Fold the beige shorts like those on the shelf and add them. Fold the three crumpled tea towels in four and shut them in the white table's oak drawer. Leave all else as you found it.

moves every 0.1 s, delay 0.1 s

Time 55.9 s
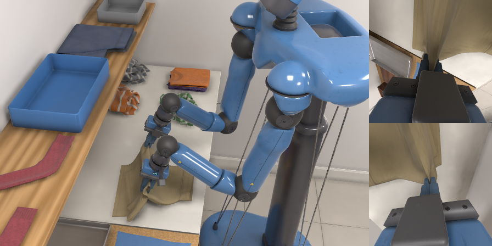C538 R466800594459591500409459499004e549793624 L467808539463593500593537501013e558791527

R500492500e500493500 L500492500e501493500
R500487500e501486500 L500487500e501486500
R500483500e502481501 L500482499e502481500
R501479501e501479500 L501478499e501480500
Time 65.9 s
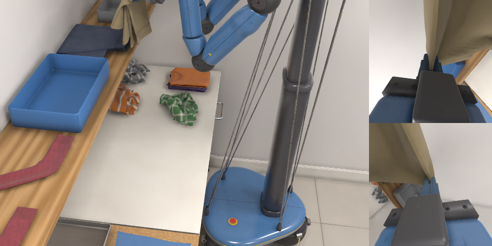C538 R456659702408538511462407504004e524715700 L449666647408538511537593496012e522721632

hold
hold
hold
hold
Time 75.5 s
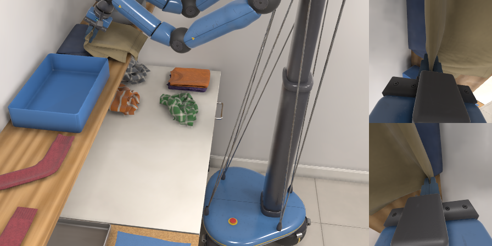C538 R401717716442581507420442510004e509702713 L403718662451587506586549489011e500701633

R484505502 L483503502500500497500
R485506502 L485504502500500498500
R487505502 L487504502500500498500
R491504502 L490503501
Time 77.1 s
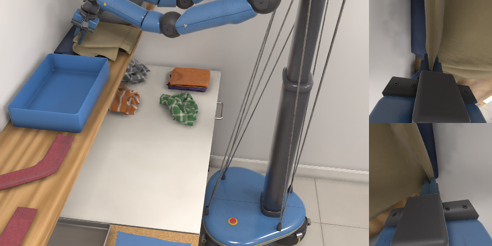C538 R389722718441581508420441511004e502691714 L391721664458590506590543488011e490684635

R493503501 L492501500
R495502500500500501500 L494501500499500499500
R496501500 L496501500
L498499500
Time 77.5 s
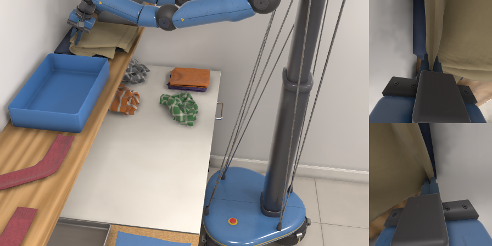C538 R387723718440580508421440510004e501689714 L389722664460591505591541488011e488678635

hold
hold
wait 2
R500500500500500500522 L500500500500500500519
hold
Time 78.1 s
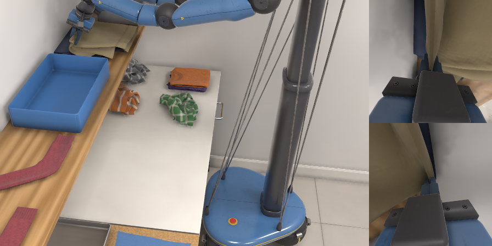C538 R387723718440580508421440510004e501689714 L388722664459591505590541488011e487678635

hold
hold
hold
R500500500
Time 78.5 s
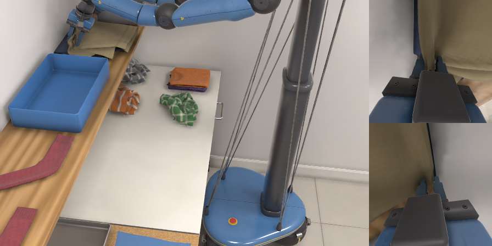C538 R387723718440580508421440510026e501689714 L388722664459591505590541488030e487678635

hold
R500499500 L501499500
hold
L500499500
R501499500 L500499500
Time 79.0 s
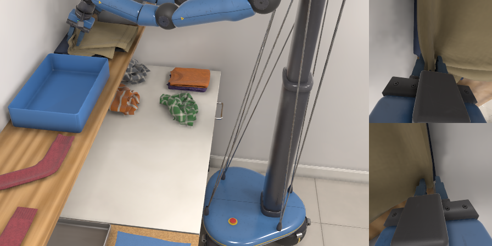C538 R387723718440580508421440510026e501689714 L388722664459591505590541488030e487678635

hold
R500499500 L500499500
R500498500 L499498500
R500496500 L497497500501500501500
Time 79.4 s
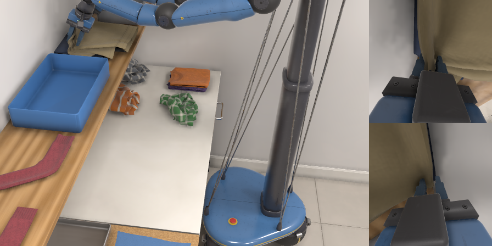C538 R387722718440580508421440510026e501689714 L388721664459591505590541488030e487677635

R499495500500500501500 L494496501501500503500
R499493500 L492494501500500504500
R499492500 L491492501500500504500
R499490500500500501500 L491491502501500504500
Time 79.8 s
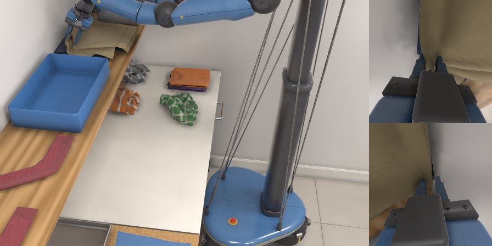C538 R386720718440579508421439510026e500688714 L385719664456589506589545488030e487675635

R500489500 L490489501501500505500
R501488500 L489487501501500507500
R501486500 L491486501501500507500
R501486500 L494485501501500507500
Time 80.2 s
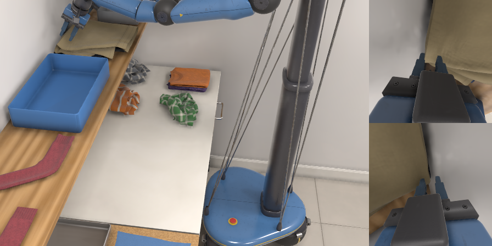C538 R386716718439579508422438511026e500687714 L381715665449586507585551489030e486674635

R503483500501500501500 L498483500500500506500
R507481499501500502500 L503481500500500504500
R511481498500500502500 L507480500501500503500
R512481499 L509479499501500503500
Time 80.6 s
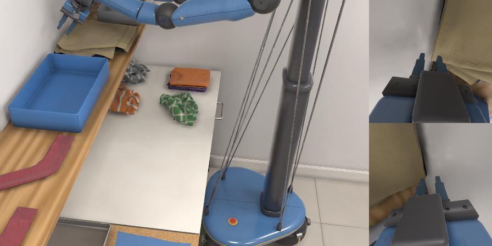C538 R388708718438578509423437510026e501689714 L380707665442581508580559490030e488680635

R511483499500500501500 L509483499500500503500
R508488499 L507487499
R504495499
L501498500
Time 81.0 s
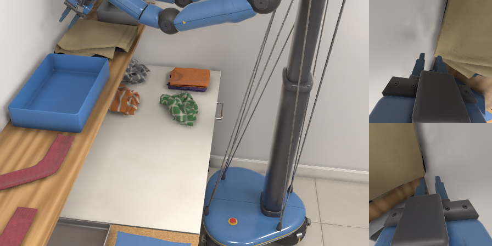C538 R392701718437577508424436510026e502691713 L384700664439579508578561490030e490683635

hold
hold
R501499500500500501500
B495500500
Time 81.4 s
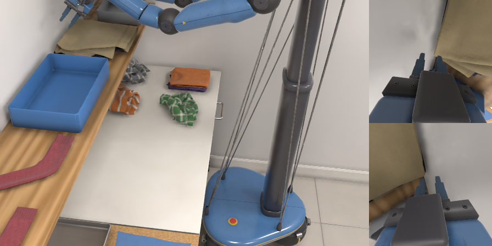C538 R392702717437577508424436510026e502691713 L384700664439579508578561490030e490683635

B487499500
R502498500 B478499499
L505496500500500501500 B470499499
B461498499
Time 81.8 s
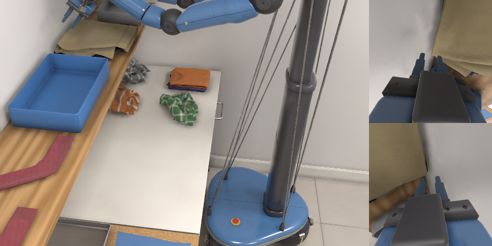C538 R395703717437577509424436510026e507691713 L387701664440579508579561490030e495683635

B454498500
B447498499
B442498499
B438497499
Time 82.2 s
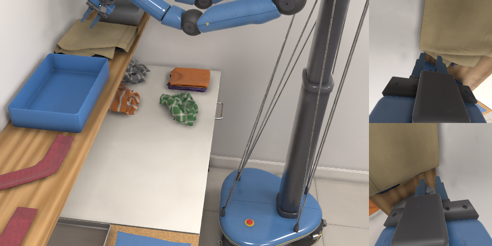C538 R416702716436577509424436510026e527691712 L408700663439579508578561489030e514683633

B436497499
B433497499
B432497499
B432498499
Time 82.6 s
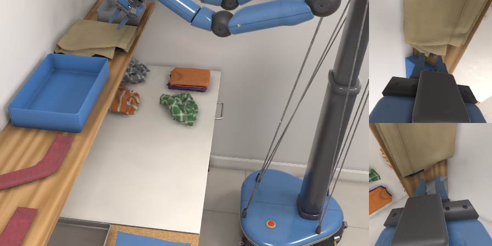C538 R449702714436577509424436511026e563691709 L440701661439579509578561489030e550683631

B433498498
B435497498
B439497499
B445498500
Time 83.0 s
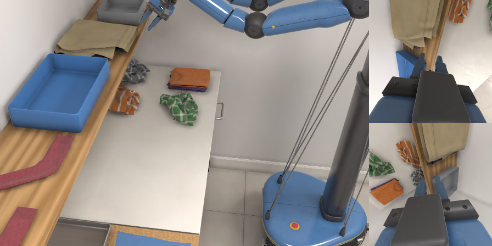C538 R479701712436576509424435511026e592691707 L470700659439579509578562489030e579683629

B450498499
B457498499
B464499499
B472499500
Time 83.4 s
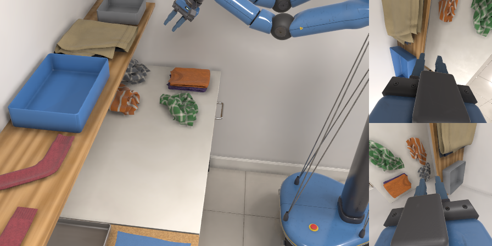C538 R499701711436576509425435511026e608691706 L489700658439579509578562489030e595683628

B480499500
B490499500
hold
hold
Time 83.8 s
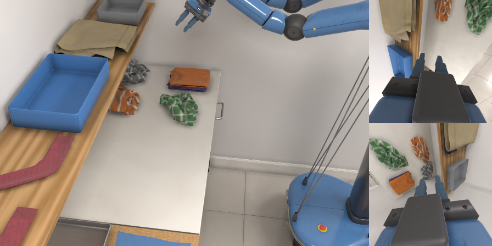C538 R508701710436576509425435511026e617691705 L499699657439579509578562489030e604683627

hold
hold
hold
hold
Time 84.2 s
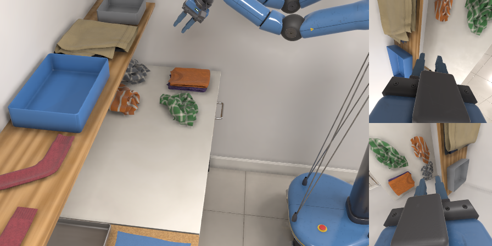C538 R506702711437577509424436511026e617691705 L497701658439579509578561489030e603683627

hold
hold
hold
hold
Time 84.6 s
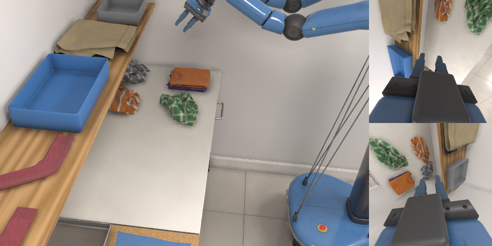C538 R507701711436576509424435511026e617691705 L498700658439579509578562489030e604683627

R499501500 L499501500
R501503500e500503500 L501503500e500503500
R502506500e500508500 L502506500e500508500
R502510500e500513500 L502511500e500513500
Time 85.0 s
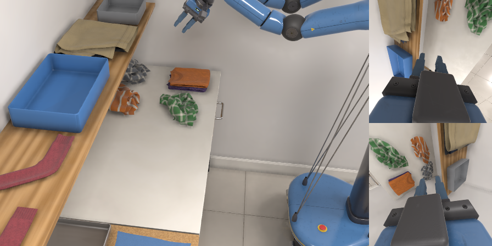C538 R507702711436577509424436511026e617692705 L497701658439579509578561489030e603684627

R500515500e500516500 L500515500e500516500
R499520500e500519500 L499519500e500519500
R499523500e501522500 L499523500e500522500
R500526500e501524500 L500526500e501524500
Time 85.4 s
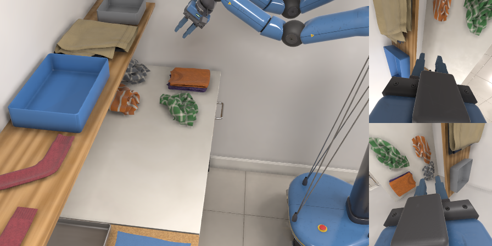C538 R507711711436576509424436511026e617701705 L498709658439579509578562489030e604693627

R501524500e501523500 L501525500e501523500
R501520500e500521500 L501521500e500521500
R501520500e500521500 L501520500e500521500
R501521500e500521500 L501521500e500522500
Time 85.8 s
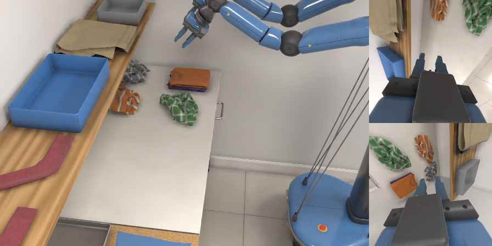C538 R507720711436576509424436511026e617708705 L498719658439579509578562489030e604701627

R500520500e500520500 L500519500e500521500
R500520500e500520500 L500519500e500520500
R500519499e500520500 L500519499e500520500
R500520499e500520500 L501520499e500521500
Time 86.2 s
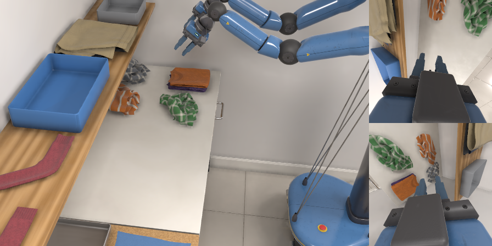C538 R507730711436577509424436511026e617720705 L498729658439579509578562489030e604712627

R501519500e500520500 L501519500e500520500
R501520500e500520500 L501520500e500520500
R500520500e500520500 L500520500e500520500
R500519500e500520500 L500519500e500520500
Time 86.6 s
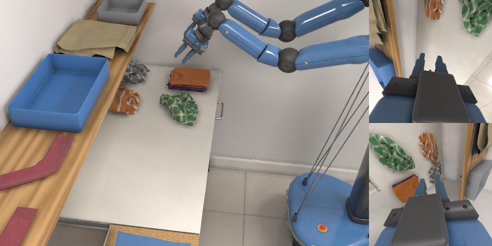C538 R507739711436576509424436511026e617729705 L498738658439579509578562489030e604721627

R500519500e500520500 L500520500e500520500
R501519500e500520500 L501519500e500520500
R501520500e500520500 L501520500e500520500
R501518500e500519500 L500518500e500519500
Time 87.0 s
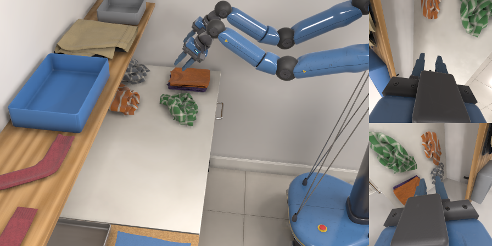C538 R507748711436577509424436511026e617738705 L498747658439579509578562489030e604730627

R500519500e500519500 L500519500e500519500
R500519500e500519500 L500519500e500520500
R500519500e500520500 L501519500e500520500
R500519500e500520500 L501519500e500520500
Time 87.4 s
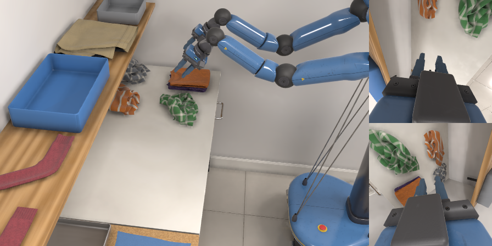C538 R507756711436576509424436511026e617744705 L498754658439579509578562489030e604736627

R501518500e500520500 L500519500e500520500
R501520500e500521500 L500520500e500521500
R500520500e500521500 L500520500e500521500
R500519500e500520500 L501519500e500521500
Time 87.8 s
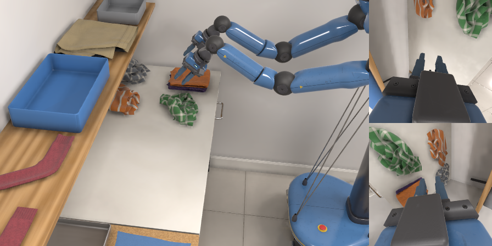C538 R507764711436576509424436511026e617753705 L498763658439579509578562489030e604745627

R500516500e499518500 L501516500e499519500
R501512500e499516500 L500512500e499515500
R501507500e499510500 L500507500e499509500
R500503500
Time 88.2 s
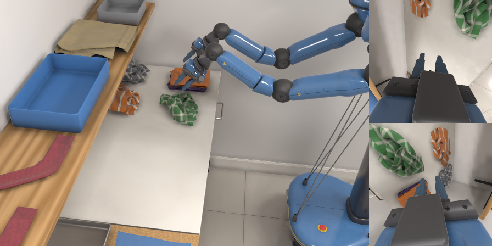C538 R507772711436576509424436511026e617762705 L498771658439579509578561489030e603754627

L501500500
hold
hold
hold
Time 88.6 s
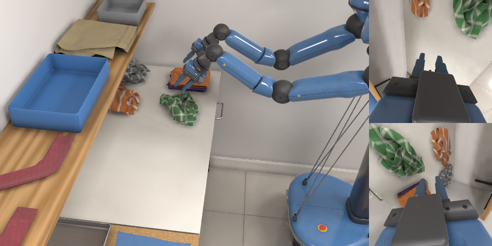C538 R507773711436576509424436511026e617762705 L498771658439579509578562489030e604754627

R509504501 L507500496502499500500
R519508502500500500503 L515500491505497500504
R529513503 L525501486508495501500
R537516503500500501500 L531500483510493501508
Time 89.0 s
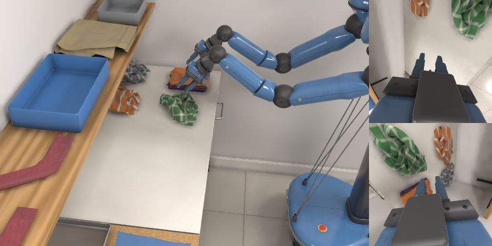C538 R512775711436576509424436511026e619766705 L502771655439578511578562494030e605759625

R541521504 L535501481511492500500
R542523505 L537501479512491500504
R541524505500500501500 L537502480513491501500
R540525505500500501503 L536502481513491501503
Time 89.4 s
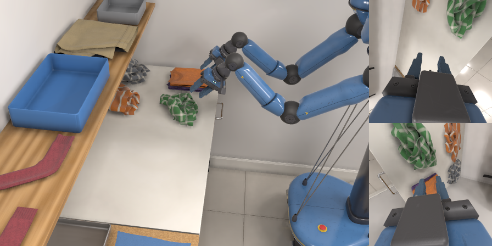C538 R530784713435576509425434511029e633783706 L518772647436575517577562515042e614775619

R537525505 L534502482513491500500
R533525506501500500500 L533502483513491500504
R529526506 L531502485513491500500
R526526505500500500500 L530502487513492500500
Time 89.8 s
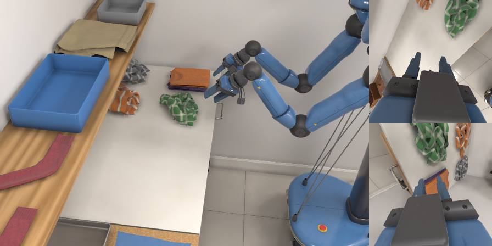C538 R545795715434575510426434511032e649795707 L532772639432570522573558537049e625787613

R523526505500499501500 L529502488513492500500
R520527506500499501503 L528503488513493499504
R518527506500500501500 L527504490513494497500
R517528506 L525504491514494497500
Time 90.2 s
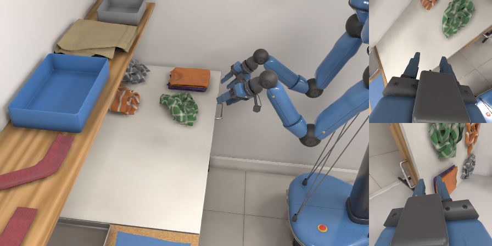C538 R555807718433574509427433510032e663802707 L545773633430566528568548556053e635795608

R516529505 L525504492514494497500
R515529505500500501500 L524505491514494497503
R514529505 L523506492514495497500
R514530506 L523506493514495497500
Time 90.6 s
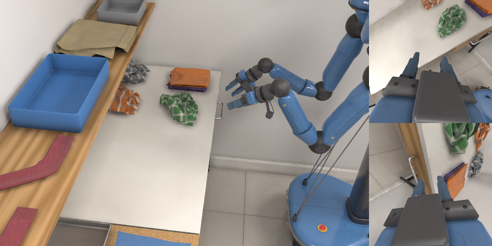C538 R562820720432573509428432510035e675806707 L556775629430562536564531570056e645801603

R512530506 L522507494514495497500
R509530505500500501500 L520507495514495497503
R507529505 L518507495513495497500
R505527505 L515506497512495498500
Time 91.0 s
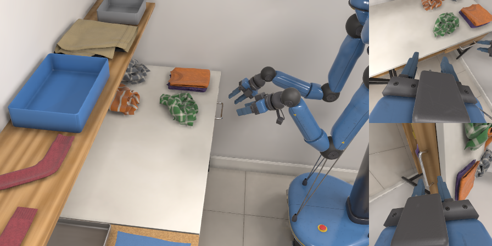C538 R567833722432573509428431510035e684808707 L565778627430557543559512580059e657805599

R503521504501500501500 L511505498509496498500
R501514502 L508504499506497499500
R500507501
L501500500501500500500
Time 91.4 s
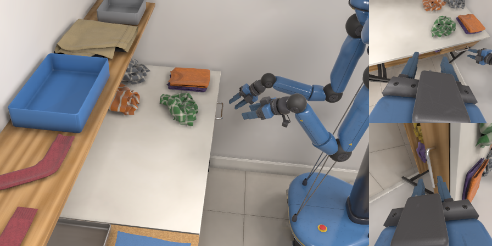C538 R568841724431572510429430510035e687808706 L570780626429553546554501584059e666807598

R500500500 L500500500
hold
R500500500
R497503501
R492507502500500500497
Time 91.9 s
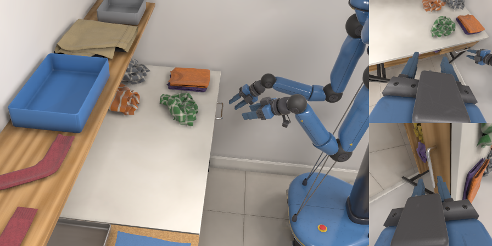C538 R568842724431572510429430510035e687808706 L570780626429553546555500584059e667807598

R487512503
R484515504
R483516504
R483515504500500500495
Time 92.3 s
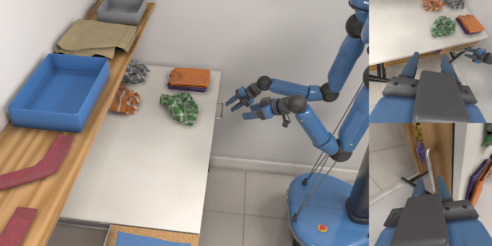C538 R561848725431572510429430510032e680807707 L570780626429553546555500584059e667807598

R485515503
R488513502
R490511501
R491509501
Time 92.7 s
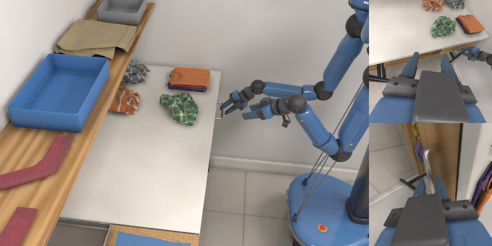C538 R555854726431572510429431510029e674806708 L570780626429553546555500584059e667807598

R493506501
R496504501
R499502500
hold
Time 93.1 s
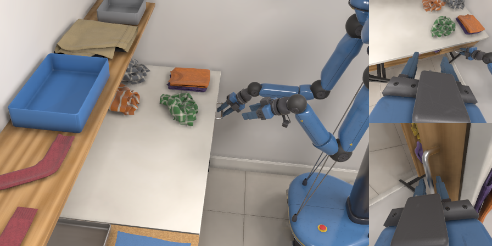C538 R552857727431572510429431510029e672805709 L570780626429553546555500584059e667807598

hold
hold
R500500500500500500471
hold
hold
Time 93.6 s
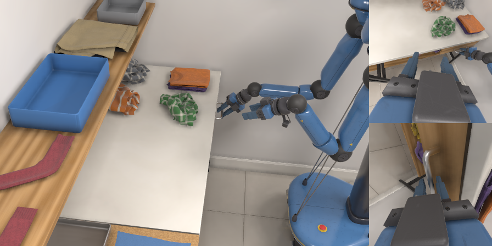C538 R553857727431572510429431510029e672805709 L570780626429553546555500584059e667807598

R500499500
hold
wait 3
R503501500
R505501499
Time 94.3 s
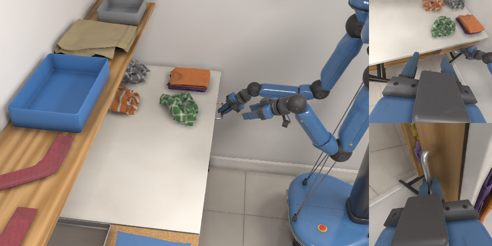C538 R552856727431572510429430510012e672805709 L570781626429553546555500584059e667807598

R509501499
R514501498
R517501498
R519501498
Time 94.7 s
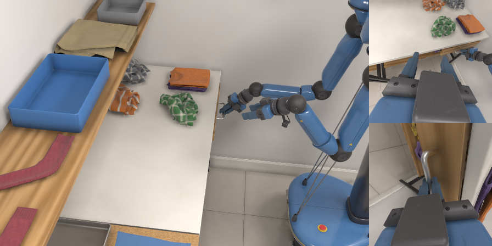C538 R555856726431572510429430510012e674806708 L570781626429553546555500584059e667807598

R521501497
R523501497
R524501497
R526501497
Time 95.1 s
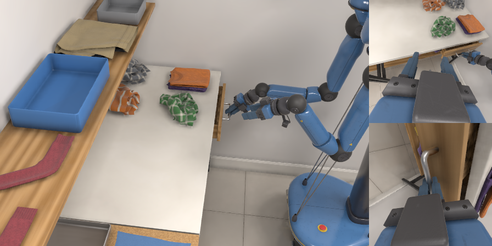C538 R564856725431572510429430510012e684808707 L570781626429553546555500584059e667807598

R528501496
R529501496
R531501496
R533501496
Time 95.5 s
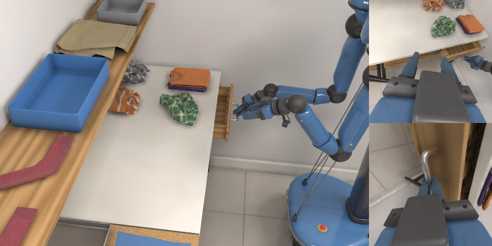C538 R574856724431572510429430510012e692808706 L570781626429553546555500584059e667807598

R535501495
R536501495500500499500
R538500495
R539500495
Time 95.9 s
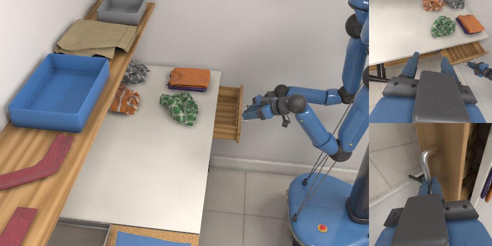C538 R588856722431572510429430510012e706808703 L570781626429553546555500584059e667807598

R538500495
R537500495
R530500495
R522500496
